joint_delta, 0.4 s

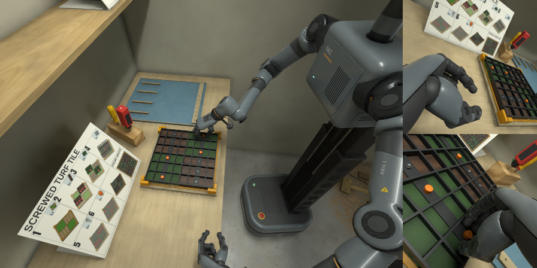R joints 19 31 -54 98 -1 -65 58, 546 -96 916, 3 -9 -100, 100 10 2, 25, tips 16 26 124, 25 67 124, 6 67 125, -13 40 67. L joints 36 68 -83 48 10 67 134, 543 404 1009, -16 -90 -41, -98 10 18, 11, tips 17 -27 123, 25 -65 125, 6 -44 75, -13 -40 67. Torso joints 828. Base. Camera 587 563 1726, -3 -63 -77, -100 4 0

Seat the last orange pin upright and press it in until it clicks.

R510515507539521468493500t500500500i500501500m500501500r500500500 L500501500501500500500500t499501500i500500500m500500499r500500500 B500500500
